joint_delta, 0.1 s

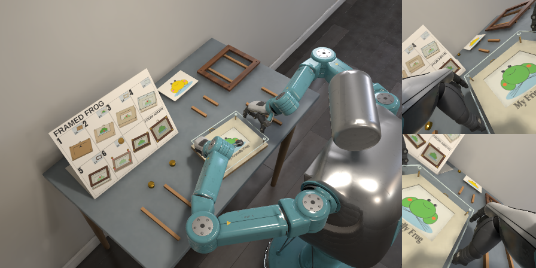R joints 97 28 -86 126 48 -101 105, 485 -69 57, 2 7 -100, 98 -20 1, 57, tips 12 -2 124, 14 96 126, 6 44 72. L joints 98 55 -87 123 55 -68 65, 533 174 56, 0 -8 -100, -98 18 -1, 58, tips 12 2 124, 14 -97 126, 6 -44 73. Torso joints 188. Base. Camera 49 778 1234, 38 -46 -80, -77 -63 -1

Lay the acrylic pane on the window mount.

R499499500500498503500499t503500500i502500500m500500501 L499498500500499502501501t504500500i502500500m500500501 B500500500
